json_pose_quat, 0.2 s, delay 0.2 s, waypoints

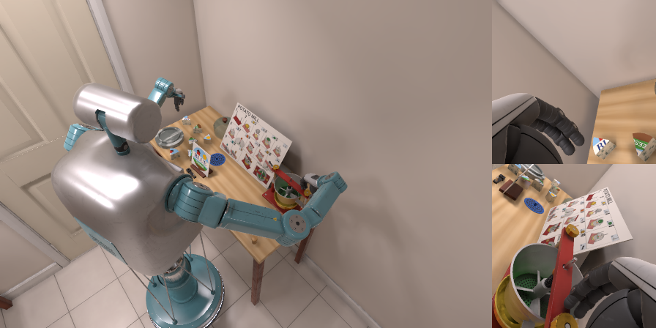R 488 -455 213, 2 2 -100, 62 78 3, 43, tips 15 18 124, 24 76 125, 6 76 125. L 615 371 272, 0 3 -100, -90 -44 -1, 41, tips 15 -19 125, 24 -75 125, 7 -75 126. Base. Camera -264 -586 1211, 57 34 -75, 52 -86 0
{"right": {"position": [0.488, -0.455, 0.213], "rotation": [0.005, 0.331, 0.944, 0.015], "gripper": 0.043, "thumb": [0.015, 0.018, 0.124], "index": [0.024, 0.076, 0.125], "middle": [0.006, 0.076, 0.125]}, "left": {"position": [0.615, 0.371, 0.272], "rotation": [0.013, -0.849, 0.529, 0.006], "gripper": 0.041, "thumb": [0.015, -0.019, 0.125], "index": [0.024, -0.075, 0.125], "middle": [0.007, -0.075, 0.126]}, "base": [0.000, 0.000, 0.000]}

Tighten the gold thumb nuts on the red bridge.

{"right": {"position": [0.488, -0.455, 0.212], "rotation": [0.005, 0.334, 0.942, 0.012], "gripper": 0.020, "thumb": [0.015, 0.029, 0.124], "index": [0.024, 0.064, 0.125], "middle": [0.006, 0.062, 0.125]}, "left": {"position": [0.615, 0.371, 0.271], "rotation": [0.012, -0.848, 0.530, 0.006], "index": [0.023, -0.074, 0.125]}}
